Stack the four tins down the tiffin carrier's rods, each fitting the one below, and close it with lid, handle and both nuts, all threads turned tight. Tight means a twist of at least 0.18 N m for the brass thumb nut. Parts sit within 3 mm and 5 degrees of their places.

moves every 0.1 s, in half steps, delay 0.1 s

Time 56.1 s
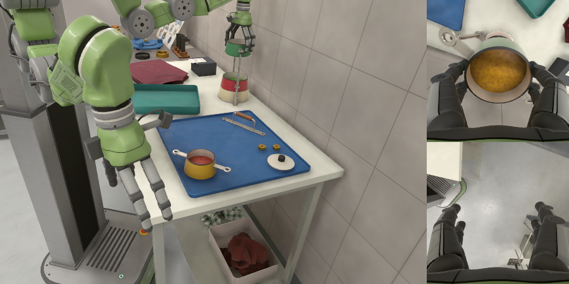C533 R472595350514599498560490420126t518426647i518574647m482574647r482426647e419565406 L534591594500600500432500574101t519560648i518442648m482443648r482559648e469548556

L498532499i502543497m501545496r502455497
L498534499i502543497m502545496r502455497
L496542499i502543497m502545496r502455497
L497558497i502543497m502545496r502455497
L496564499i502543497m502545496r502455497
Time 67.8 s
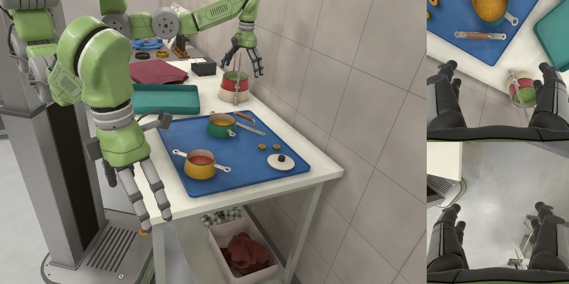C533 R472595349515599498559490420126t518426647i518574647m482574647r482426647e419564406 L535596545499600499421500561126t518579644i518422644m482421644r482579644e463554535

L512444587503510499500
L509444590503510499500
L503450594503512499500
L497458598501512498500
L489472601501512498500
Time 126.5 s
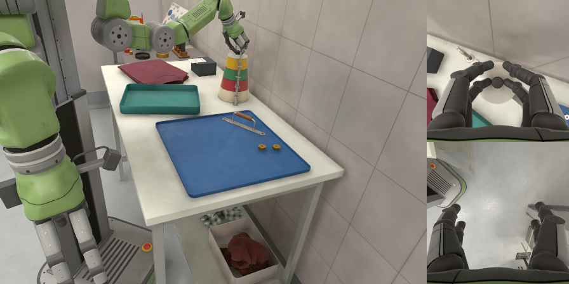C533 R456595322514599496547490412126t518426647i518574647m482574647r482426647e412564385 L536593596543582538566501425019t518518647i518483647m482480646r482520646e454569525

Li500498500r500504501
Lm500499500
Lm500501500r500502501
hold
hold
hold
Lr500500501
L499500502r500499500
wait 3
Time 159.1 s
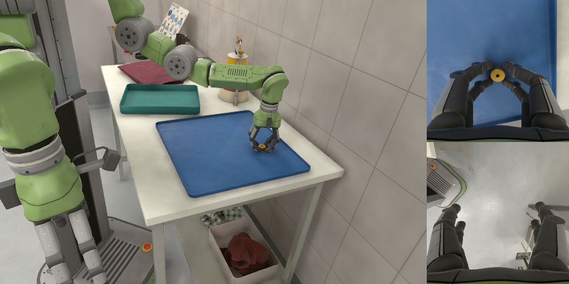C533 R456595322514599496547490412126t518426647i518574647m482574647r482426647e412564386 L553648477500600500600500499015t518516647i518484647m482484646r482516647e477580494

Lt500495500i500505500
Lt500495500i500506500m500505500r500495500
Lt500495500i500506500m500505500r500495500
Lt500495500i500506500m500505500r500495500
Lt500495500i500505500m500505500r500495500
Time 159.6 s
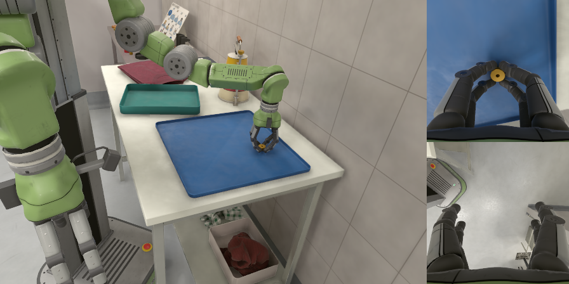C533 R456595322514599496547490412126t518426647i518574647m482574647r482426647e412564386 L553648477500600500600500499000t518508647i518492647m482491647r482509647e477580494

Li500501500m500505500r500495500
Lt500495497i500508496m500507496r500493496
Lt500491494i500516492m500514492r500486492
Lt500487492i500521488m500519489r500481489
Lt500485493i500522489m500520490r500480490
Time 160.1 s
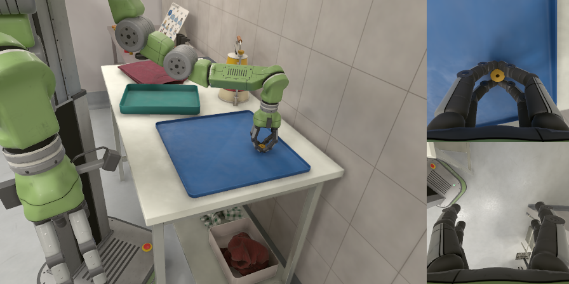C533 R456595322514599496547490412126t518426647i518574647m482574647r482426647e412564385 L553648477500600500600500499000t519505646i518494646m482494645r482506646e477580494

Lt500486494m500519491
hold
hold
L499478502
L499454502
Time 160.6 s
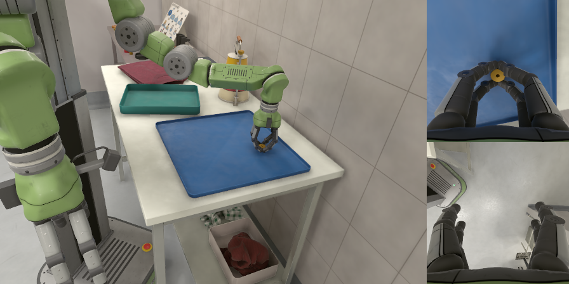C533 R456595322514599496547490412126t518426647i518574647m482574647r482426647e412564385 L553647477500600500600500499000t519505646i518494647m482495646r482506646e477580494

L500426500498500499500
L501408498498500495500
L503394497497502490500
L507392494495502485500
L507390492494502483500
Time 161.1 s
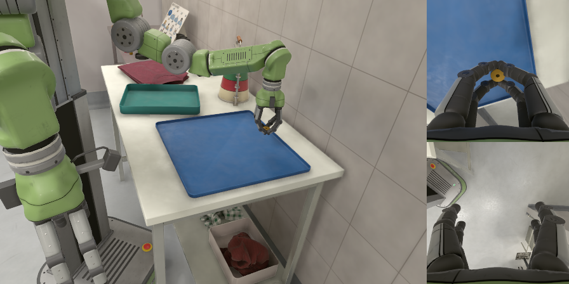C533 R456595322514599496547490412126t518426647i518574647m482574647r482426647e412564386 L554623476507600498600493498000t519505646i518494647m482495646r482506646e475575495

L510392491495502481500
L510392491495502481500
L510392491495502481500
L510392491496502483500
L512392487496502483500
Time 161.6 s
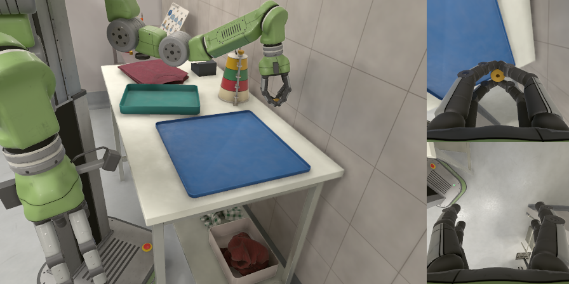C533 R456595322514599496547490412126t518426647i518574647m482574647r482426647e412564385 L557595474524597493597475497000t519505646i518494647m482495646r482506646e474568495

L521398480
L531408471501502498500
L545428458504502512500
Re501502498 L553452450506502522500e580388461
L553472448508502527500
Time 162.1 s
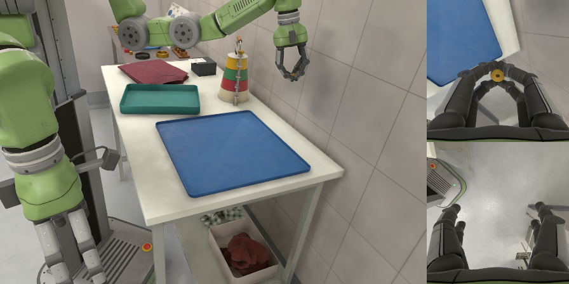C533 R456595322514599496547490412126t518426647i518574647m482574647r482426647e412564385 L567575465520598494598479495000t519505646i518494647m482495646r482506646e488547488

L547488452508502529500
L535498460505502526500
L525496471503500519500
L513498484503500510500
hold
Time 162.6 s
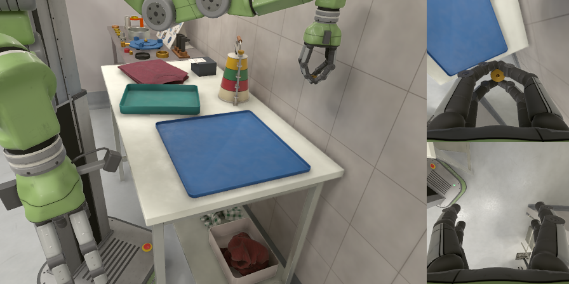C533 R456595322514599496547490412126t518426647i518574647m482574647r482426647e412564386 L576573455500600500600500494000t519505646i518494647m482495646r482506646e504526480

L497502503500500500500
hold
L497500503
hold
hold
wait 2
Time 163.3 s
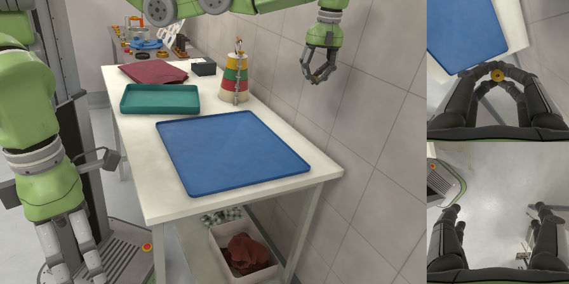C533 R456595322514599496547490412126t518426647i518574647m482574647r482426647e412564386 L576573455500600500600500494000t519505646i518494647m482495646r482506646e504526480

L497498503
L496498509500496500500
L498498532500482500500
L500498558500470500500
L501498572498462499500
L499498566498454499500
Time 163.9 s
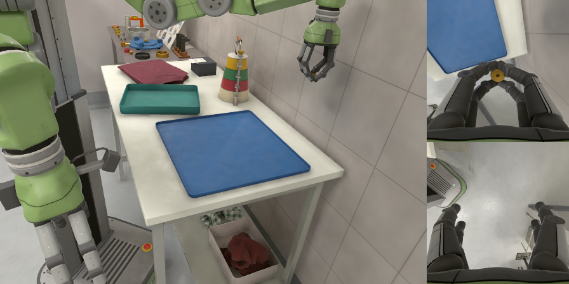C533 R456595321514599496547490412126t518426647i518574647m482574647r482426647e412564386 L576573462500600500600500508000t519505646i518494647m482495646r482506646e504528483

L496498542500428500500
L497496514502402501500
L498500499502390501500e510510497
L499498497500388500500e507502499
Re503502499 L496498500500388500500e500496500
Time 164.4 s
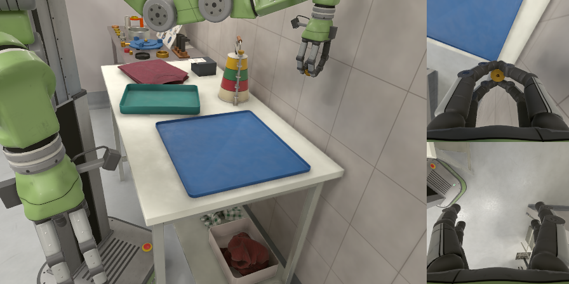C533 R456595322514599496547490412126t518426647i518574647m482574647r482426647e412565385 L576573469500600500558500582000t519505646i518494647m482495646r482506646e504533487

L495496502500386500500e502498501
L496498505500386500500e504502500
L497500503498386499500e504502500
L497498501498386499500e504498501
L497498501500386500500e504496501
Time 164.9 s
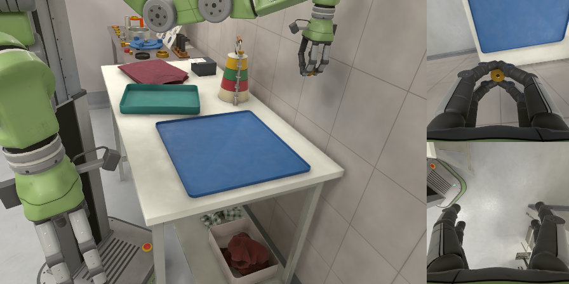C533 R456595322514599496547490412126t518426647i518574647m482574647r482426647e412565385 L576573469500600500460500592000t519505646i518494647m482495646r482506646e504533487

L497498503500386500500e504498500
L497498503498388499500e504500501
L497498503498386499500e504500501
L497498503500396500500e504500500
L495498502500436500500
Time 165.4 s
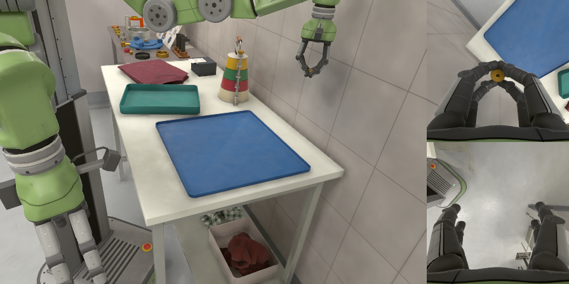C533 R456595322514599496547490412126t518426647i518574647m482574647r482426647e412565385 L576573469500600500401500517000t519505646i518494647m482495646r482506646e504533487

L496498500
hold
L497498501500500500500
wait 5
L495498502
hold
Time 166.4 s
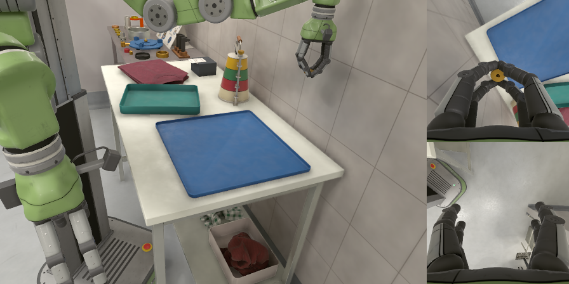C533 R456595322514599496547490412126t518426647i518574647m482574647r482426647e412565385 L576573469500600500400500506000t519505646i518494647m482495646r482506646e504533487

hold
hold
B500501505
B498506518
B494513535
L498500510 B491519551
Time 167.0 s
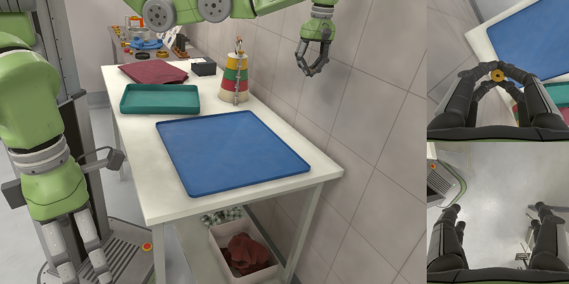C533 R461596324514599497550490414126t518426647i518574647m482574647r482426647e416565389 L576573475500600501400500503000t519505646i518494647m482495646r482506646e503533495

B489523563
B488525569
B488526568
B489523561
B492518549
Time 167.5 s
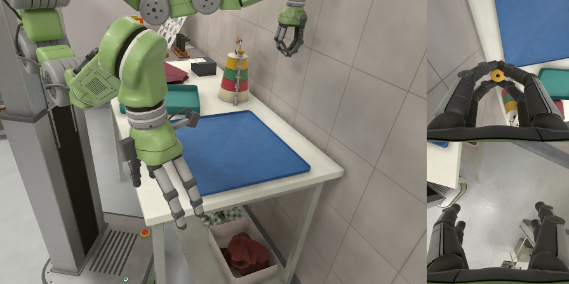C533 R489595358514599499568490428126t518426647i518574647m482574647r482426647e431565409 L567573532500600500402500480000t519505646i518494647m482495646r482506646e491533532

B494511533
B498505516
B500504512
B502509523
B502517541
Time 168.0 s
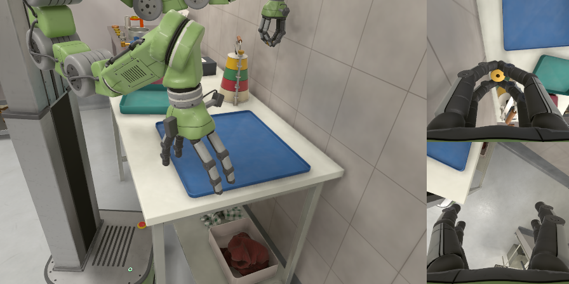C533 R497595371515599501574490434126t518426647i518574647m482574647r482426647e435565416 L559573550500600500404500472000t519505646i518494647m482495646r482506646e486533542

B502524555
B502528565
B503530569
B503529567
B502525558
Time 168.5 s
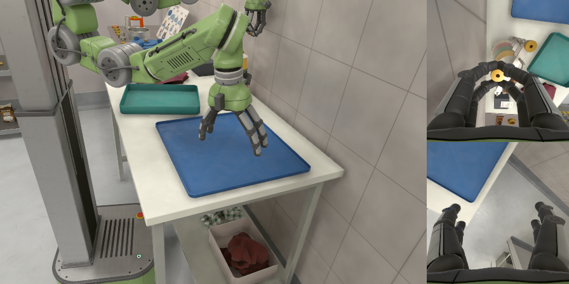C533 R521595412514599504587490452126t518426647i518574647m482574647r482426647e450565444 L542574601500600500413500451000t519505646i518494647m482495646r482506646e469533579

B501518545
B501511528
hold
hold
hold
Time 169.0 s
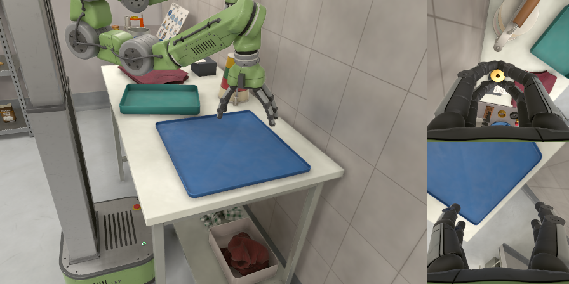C533 R529595434513599506592490462126t518426647i518574647m482574647r482426647e455565454 L528573623500600500419500442000t519505646i518494647m482495646r482506646e461533591

hold
hold
hold
hold
hold
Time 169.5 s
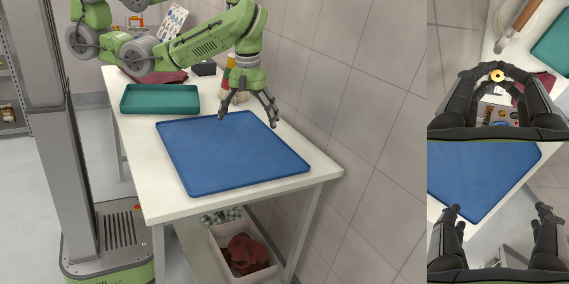C533 R529595433513599506592490462126t518426647i518574647m482574647r482426647e455565454 L528573623500600500419500442000t519505646i518494647m482495646r482506646e461533591

hold
hold
R504498506498492499500t500504500i500496500m500496500r500504500 L496504500500498500500
R508494516498484499500t500505500i500495500m500495500r500505500 L492508503
R514492525496474499500 L491508505
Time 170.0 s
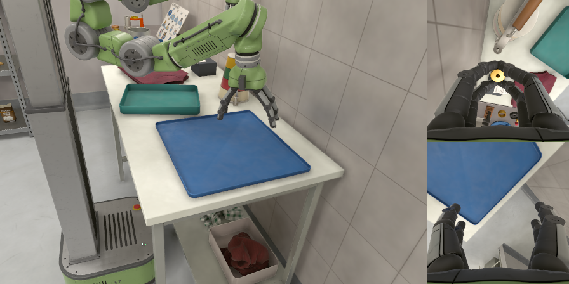C533 R530595434513599506593489466126t518428647i518571647m482571647r482429647e455564455 L528574623500600500419500441000t519505646i518494647m482495646r482506646e461534591

R520490532494466498500t500504500i500496500m500496500r500504500
R523490535494462500500t500503500i500496500m500496500r500504500 L496498500
R521490539496460500500t500503500i500496500m500496500r500504500
R521490539496460499500t500503500i500496500m500496500r500504500
R519490538494462498500t500503500i500496500m500496500r500504500
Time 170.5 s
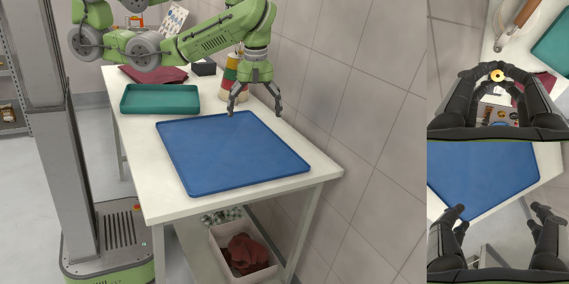C533 R535593441512599505599489493115t518434647i518565647m482565647r482435647e459562456 L528575623500600500419500441000t519505646i518494647m482495646r482506646e461535591

R519490538494462498500t500503500i500496500m500496500r500504500
R518490540496460499500t500503500i500496500m500496500r500504500
R518490542496460499500t500503500i500496500m500496500r500504500
R518490542494460498500t500503500i500496500m500496500r500504500
R517490543494460498500t500503500i500496500m500496500r500504500
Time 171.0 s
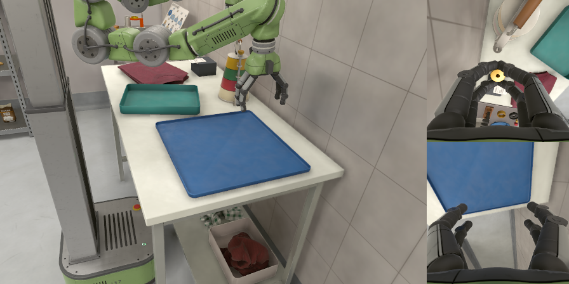C533 R540591452511599505595488529104t518439647i518559647m482559647r482441647e463558459 L528575623500600500419500441000t519505646i518494647m482495646r482506646e461535591

R515490543496462499500t500503500i500496500m500496500r500504500
R513488542496462499500t500503500i500496500m500496500r500504500
R513488542496462500500t500503500i500496500m500496500r500504500
R513490544496460500500t500504500i500496500m500496500r500504500
R512490546496460499500t500504500i500496500m500496500r500504500
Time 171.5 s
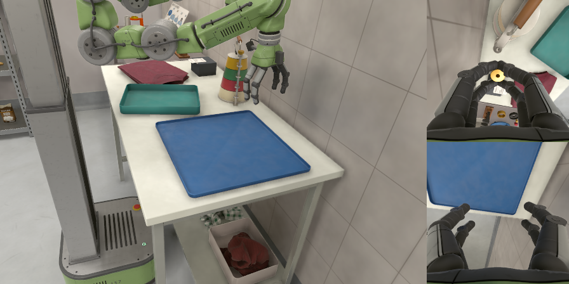C533 R545589463510599504579490561094t518444647i518553647m482553647r482447647e467555463 L528575623500600500419500441000t519505646i518494647m482495646r482506646e461535591

R512490546496460499500t500504500i500496500m500496500r500504500
R511490548496462499500t500503500i500496500m500496500r500504500
R509490547496462499500t500503500i500496500m500496500r500504500
R507490546496462499500t500504500i500496500m500496500r500504500
R507490546498460499500t500504500i500496500m500496500r500504500
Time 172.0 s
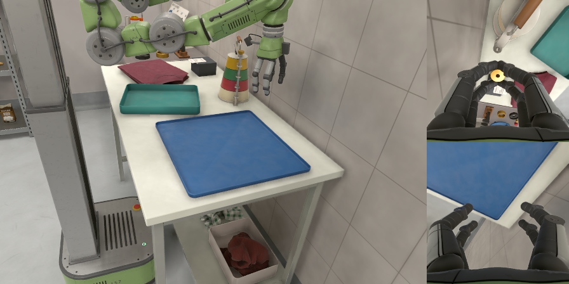C533 R549587476509600503549493587082t518450647i518547647m482547647r482453647e471550469 L528575623500600500419500441000t519505646i518494647m482495646r482506646e461535591

R507490548497460501500t500504500i500495500m500495500r500505500
R507490548496462500500t500503500i500495500m500495500r500505500
R504490549496462499500t500503500i500495500m500495500r500505500
R502490548498460499500t500503500i500495500m500495500r500505500
R502490548498460499500t500504500i500495500m500495500r500505500
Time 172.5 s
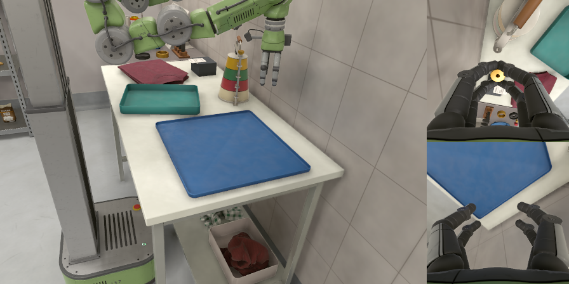C533 R551585488507600503519496598071t518455647i518541647m482541647r482459647e474547474 L528575623500600500419500441000t519505646i518494647m482495646r482506646e461535591

R501490550498460499500t500504500i500495500m500495500r500505500
R499490549498460499500t500505500i500495500m500495500r500505500
R499490549496462499500t500505500i500495500m500495500r500505500
R499490549496462499500t500505500i500495500m500495500r500505500e516490526
R497490551497460501500t500505500i500495500m500495500r500505500e517492526
